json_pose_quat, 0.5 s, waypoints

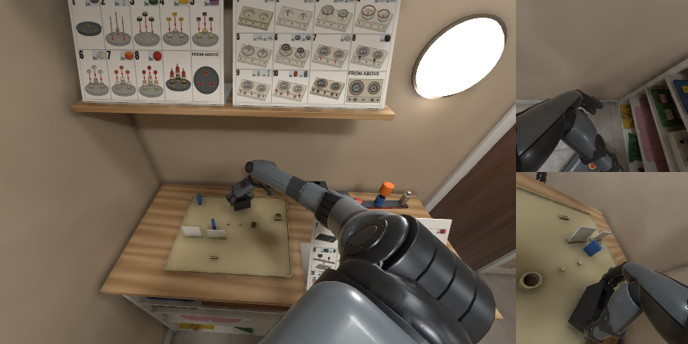R 618 -375 948, 24 -10 -97, 40 92 0, 74, tips 16 2 124, 28 93 125, 6 93 125, -13 41 59. L 245 303 725, 26 -76 -60, -49 -64 59, 96, tips 17 13 122, 29 -106 123, 6 -107 125, -18 -107 121. Base. Head -40 42. Camera 114 -54 1655, 57 -48 -67, -64 -77 0
{"right": {"position": [0.618, -0.375, 0.948], "rotation": [0.128, 0.200, 0.971, -0.026], "gripper": 0.074, "thumb": [0.016, 0.002, 0.124], "index": [0.028, 0.093, 0.125], "middle": [0.006, 0.093, 0.125], "ring": [-0.013, 0.041, 0.059]}, "left": {"position": [0.245, 0.303, 0.725], "rotation": [0.385, 0.875, -0.182, 0.229], "gripper": 0.096, "thumb": [0.017, 0.013, 0.122], "index": [0.029, -0.106, 0.123], "middle": [0.006, -0.107, 0.125], "ring": [-0.018, -0.107, 0.121]}, "base": [0.000, 0.000, 0.000], "head": [-0.697, 0.732]}

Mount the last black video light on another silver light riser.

{"right": {"position": [0.618, -0.376, 0.952], "gripper": 0.060, "thumb": [0.019, 0.026, 0.123], "index": [0.027, 0.080, 0.125], "middle": [0.006, 0.083, 0.124], "ring": [-0.013, 0.043, 0.056]}}
